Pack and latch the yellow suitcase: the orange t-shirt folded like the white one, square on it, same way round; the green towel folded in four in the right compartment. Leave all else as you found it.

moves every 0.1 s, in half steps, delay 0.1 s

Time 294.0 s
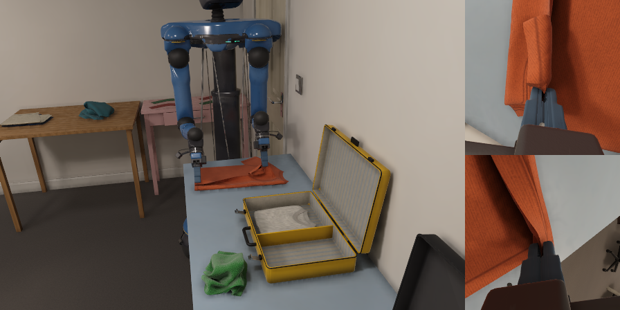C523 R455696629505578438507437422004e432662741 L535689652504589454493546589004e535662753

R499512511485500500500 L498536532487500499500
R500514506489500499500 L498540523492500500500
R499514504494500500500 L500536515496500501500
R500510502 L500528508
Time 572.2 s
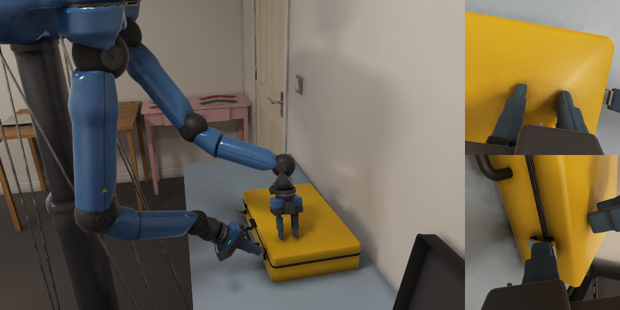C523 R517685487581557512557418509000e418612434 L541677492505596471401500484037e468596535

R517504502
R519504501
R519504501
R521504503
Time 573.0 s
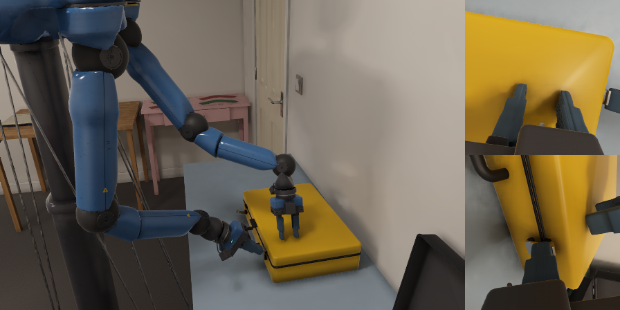C523 R518685487581557513557418509000e419612434 L541677492505596471401500484037e468596535

R524506504
R526506504 L494538501
R528506503
R526506504 L492538500
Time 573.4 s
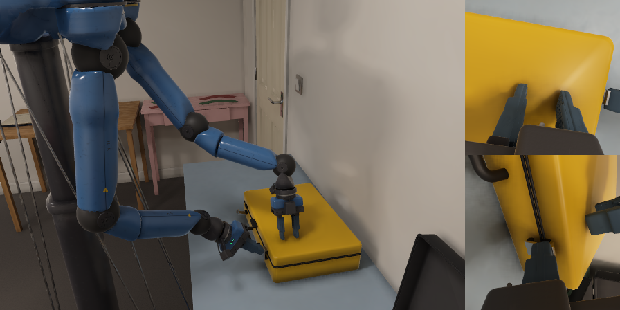C523 R519685487581557512557418509000e419612435 L542677492506595471401501484035e469595535

hold
R524506504
L490540501
hold
hold
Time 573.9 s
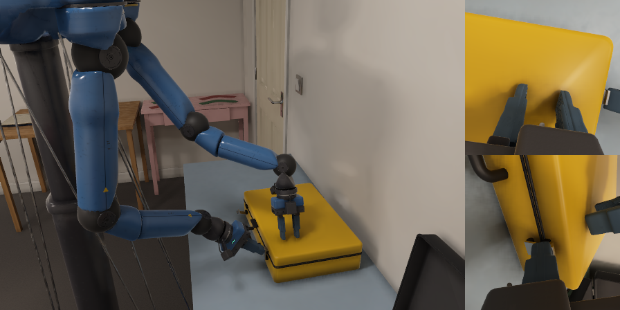C523 R520685487581558513557418509000e419612435 L542677492506595471401501484035e469595534

R513506503
R502506501
R494504501 L490536501
R489502499 L492528502
R478496495 L495510503
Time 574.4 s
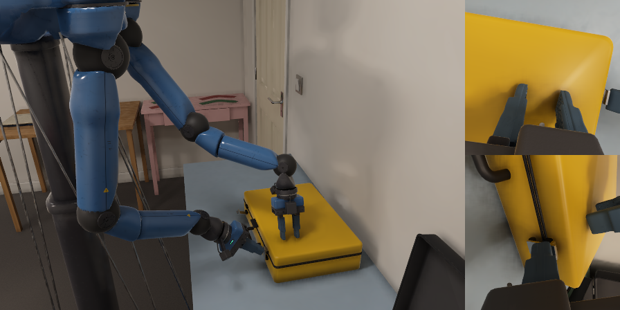C523 R518685487581557513557418509000e419612434 L542677492505595471401500484035e468596535

R472488495 L496490507500500500496
R476478496499500504500 L494474516503500495500
R483474498498500507510 L492462525505498488491
R490474501497500511507 L479468540507498488500
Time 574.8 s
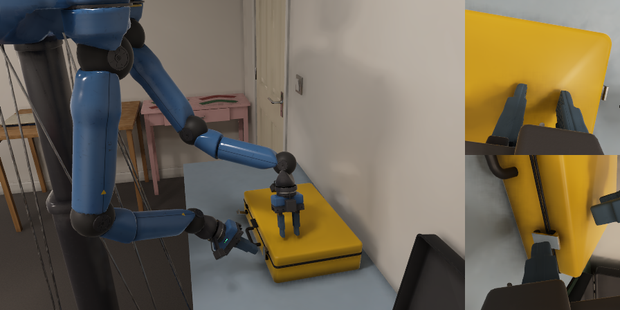C523 R514682486580559512558419509000e416611429 L542675494506596472401502484037e464599536

R496476501497502513509 L470478553509500485488
R502478501497502513500 L464486563511500485500
R505480503500500515511 L458490571511500487497
R507480504500500515500 L454492572511500485500
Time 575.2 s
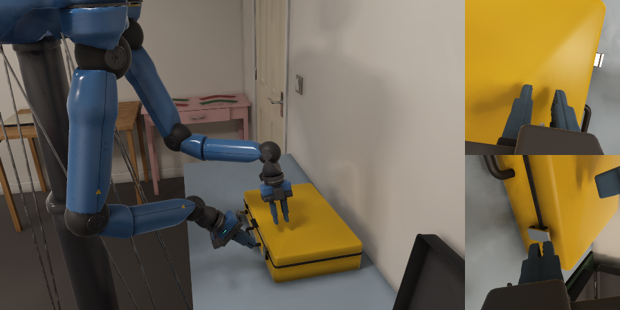C523 R512677486574566510565425510004e414610429 L535669505517596478402513483025e450607542

R505482505498500515508 L452494570511500485497
R506482509498498517500 L453498566512498482500
R510484514501498520504 L453502558512498481496
R519484524504496524500 L450506554512496481500
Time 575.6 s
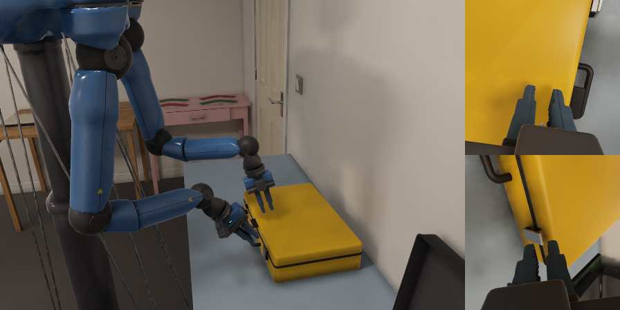C523 R514672487565575510574434512014e415611432 L525667520529595486405527485019e431613549

R527484534506494525504 L448512555511496479497
R537484546506494525500 L447516553509498477500
R541484554505496526503 L445518551509498479500
R542486557505496526500 L446520549511496479500
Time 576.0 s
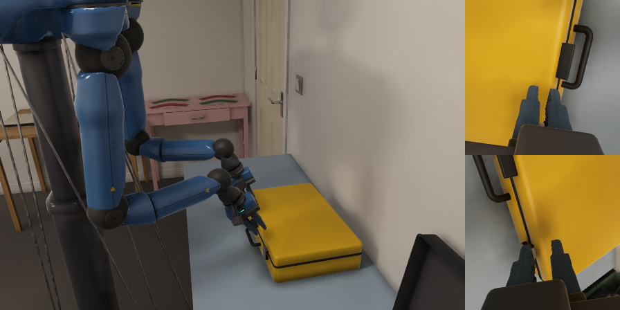C523 R519669495550585516585448512022e424613440 L513669532544590494411543485012e410614555

R538490560505496526504 L451522543511496477496
R532494562506496525500 L458522538509496477500
R526496561506494525500 L465522532509496479500
R518500562508496523500 L470522526508496483500
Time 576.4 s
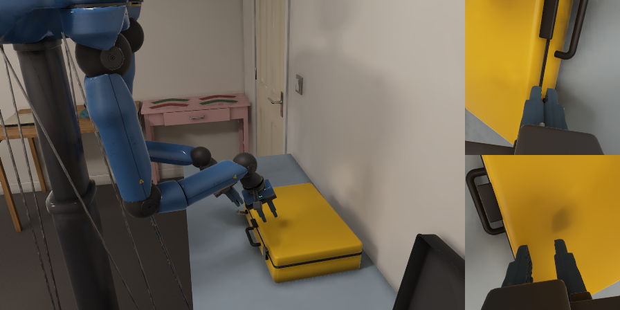C523 R528666508532593520593465513029e442613452 L502674542559581502420558487005e392610559

R515502566509498518503 L471522524507498486500
R512502571511498518500 L472522522505498486500
R509500576511498518500 L474524521504498484495
R507502577509498518500 L478524518504498484500
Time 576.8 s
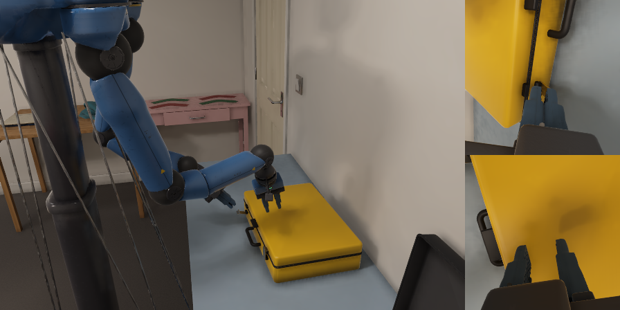C523 R531667523516595527597479514032e456610462 L496678547568573508428568488005e384607562

R505504577509498518503 L484526517505496486500
R501504576511498518500 L491526515505496486500
R499506570510498516500 L495526512503498487500
R498518566509498512500 L498528509501500489500
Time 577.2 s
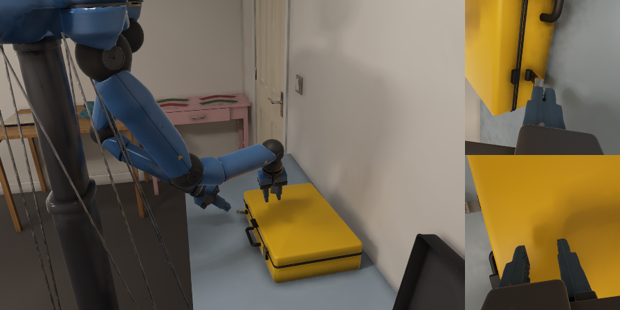C523 R532668541502594534599492515035e468603473 L492684551575565512436576490000e381606563

R497528563508500508500 L500530506502500491500
R495526547506500507500 L501524504
R496520532503500505500 L501518504501500498500
R498512515 L500508502
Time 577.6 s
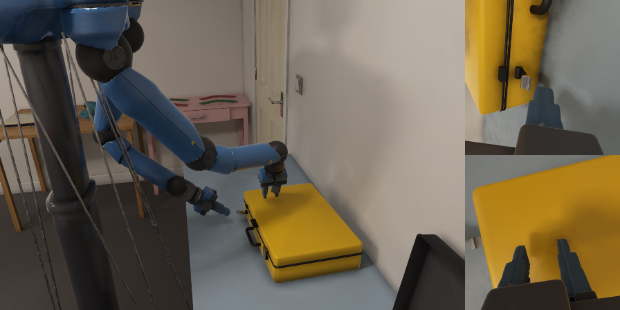C523 R532673554494592539599500515035e476595482 L492690552579560512441580490000e384607562

L500502500500500498500
hold
hold
hold
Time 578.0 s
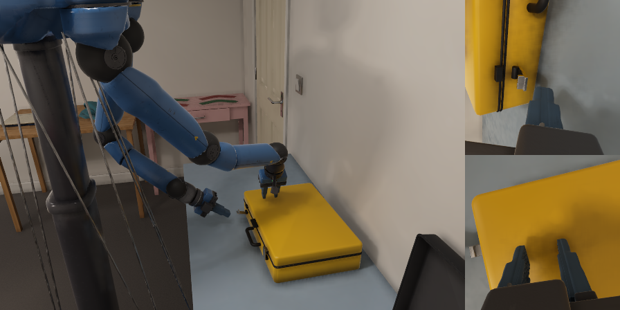C523 R531674556494592540599500515035e478593484 L492692553580559512442581491000e384608562

hold
R500502500
R500508500
R500512500
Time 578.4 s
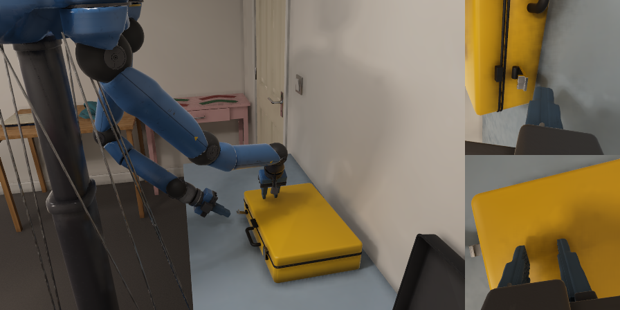C523 R531675556494592540599500515035e478593484 L492692553580559512442581491000e384608562

R500512500
R500514500
R500512500
R500518500 L500500500
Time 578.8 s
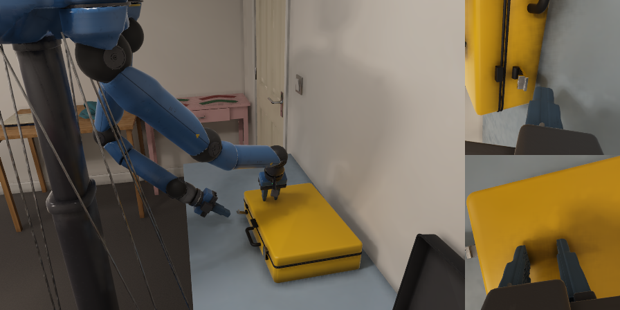C523 R531677556494591540599500515034e479591485 L492691553580559513442581491000e384608562

R500524500
R500528500
R498530499
R498532499
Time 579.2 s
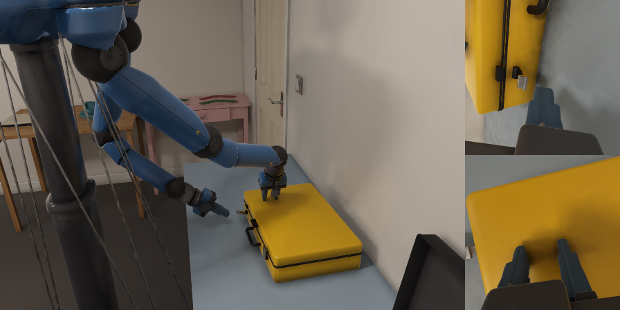C523 R532677556494591540599500515035e481589487 L491691552580558513442581491000e384608562

hold
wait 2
L512506505
L518510506
L527512508500500502500
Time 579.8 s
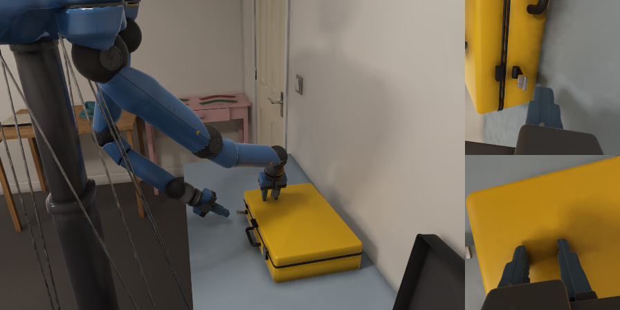C523 R532677556494591540599500515035e481589487 L492691552580558513442581491000e385608561

R498530500 L531516509
L533518508
L531516507
L526512506
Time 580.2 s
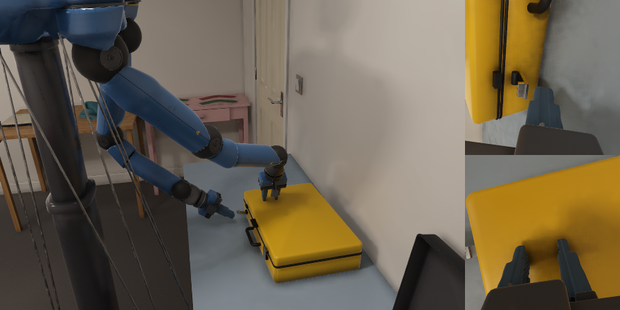C523 R532677556494591540599500515035e481589487 L497694553580558513442581491000e390610558

L520510505499500502500
L514508505
hold
hold
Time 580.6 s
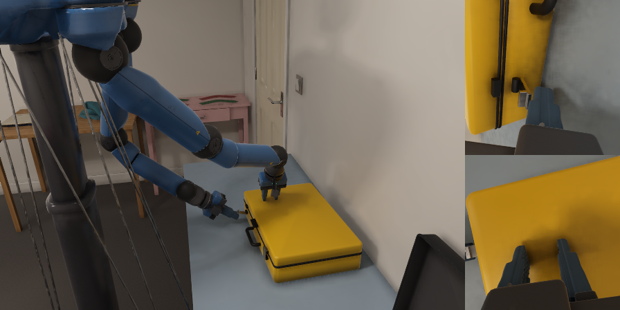C523 R532677556494592540599500515035e481589487 L500695554580559513442581491000e393611557

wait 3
L509506504
L510508506
L510506506
hold
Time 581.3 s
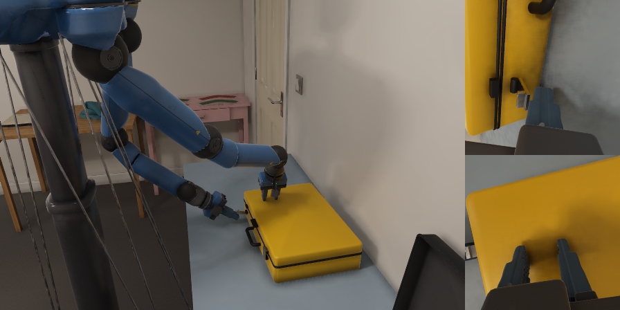C523 R532677556494592540599500515035e481589487 L501696554580559513442581491000e394611557

hold
hold
L507502502
L507500502
L505498503
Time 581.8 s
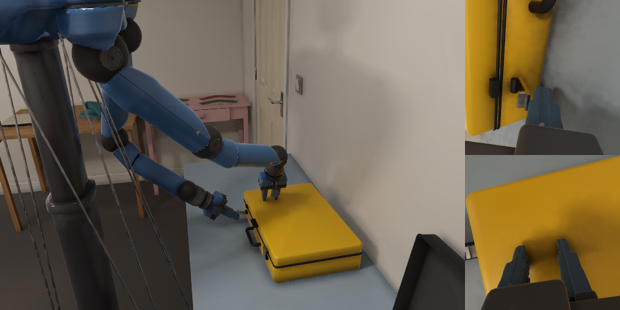C523 R532677556494592540599500515035e481589487 L501696554580559513442581491000e394611557

L505494503
L507494502
L507494502
L507492502
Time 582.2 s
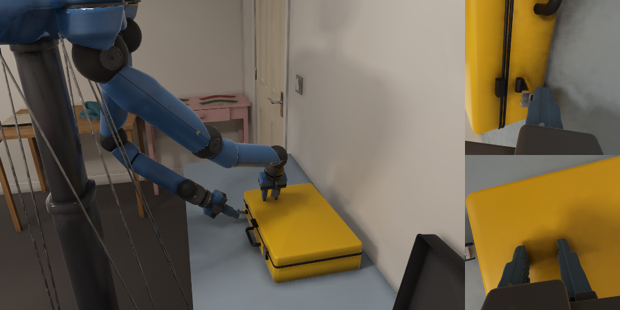C523 R532677556494592540599500515035e481589487 L501694554580559513442581491000e393611557

L507494502
L507494504
L509494504
L509494504
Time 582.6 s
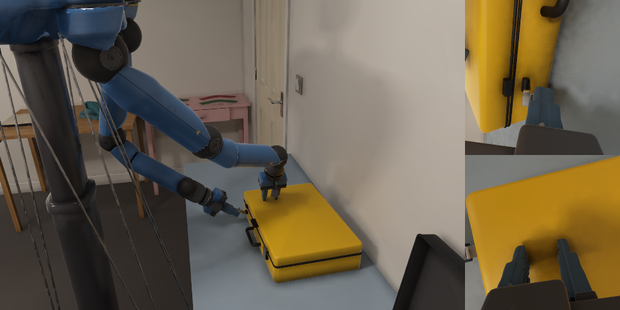C523 R532677556494592540599500515035e481589487 L501692554580559513442581491000e391610557

L511492503
L512494505
L512496505
L514496505
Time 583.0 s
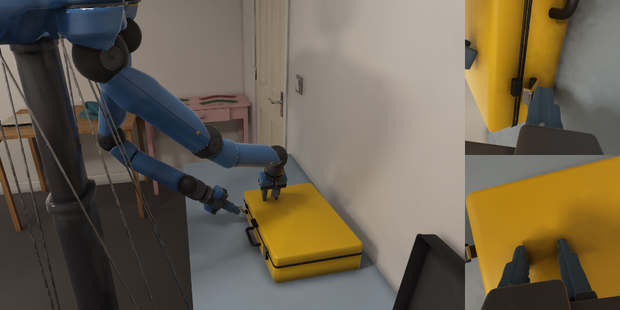C523 R532677556494592540599500515035e481589487 L502690554580559513442581491000e391610557

L514496505
L516496504
L516496504
L516498504
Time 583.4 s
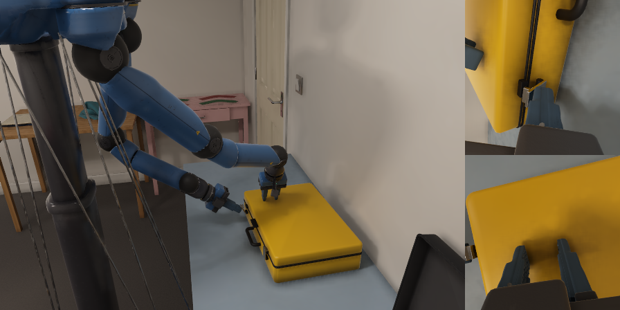C523 R532677556494592540599500515035e481589487 L503688554580559513442581491000e391610557

L516498504
L516500504
L518500506
L518502506
